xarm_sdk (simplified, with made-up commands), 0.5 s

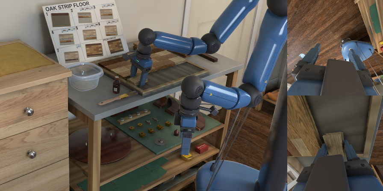R 587 -43 831, 13 -14 -98, -70 69 -19, 57. L 381 457 828, 0 0 -100, 0 -100 0, 94. Base. Camera 500 1690 1626, 3 -89 -45, -100 -7 7
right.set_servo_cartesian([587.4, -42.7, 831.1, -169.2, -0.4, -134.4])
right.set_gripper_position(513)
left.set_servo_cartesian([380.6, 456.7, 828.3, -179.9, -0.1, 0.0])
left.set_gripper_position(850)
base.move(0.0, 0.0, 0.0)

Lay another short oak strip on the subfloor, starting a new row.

right.set_servo_cartesian([588.3, -41.9, 831.2, -168.7, -0.3, -134.4])
right.set_gripper_position(648)
left.set_servo_cartesian([380.9, 456.7, 828.1, -179.9, -0.1, 0.0])
